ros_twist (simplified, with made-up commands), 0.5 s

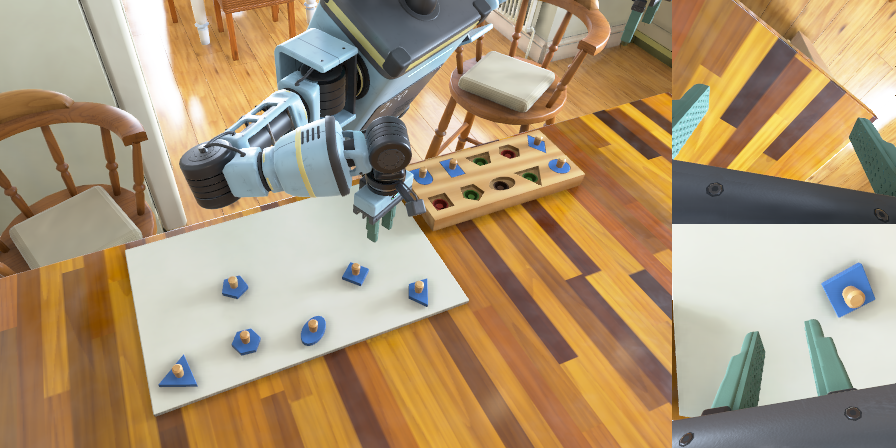R 350 -387 95, -1 1 -100, 1 -100 -1, 33. L 463 401 245, 0 0 -100, 0 100 0, 110. Base. Camera 748 -935 853, -46 49 -74, 73 68 0

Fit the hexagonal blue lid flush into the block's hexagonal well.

right_twist: {linear: {x: -0.030, y: -0.232, z: -0.001}, angular: {x: 0.00, y: -0.01, z: 0.02}}
right_gripper: {position: 0.033}
left_twist: {linear: {x: 0.000, y: 0.000, z: 0.000}, angular: {x: 0.00, y: 0.00, z: 0.00}}
left_gripper: {position: 0.110}
cmd_vel: {linear: {x: 0.000, y: 0.000}, angular: {z: 0.000}}
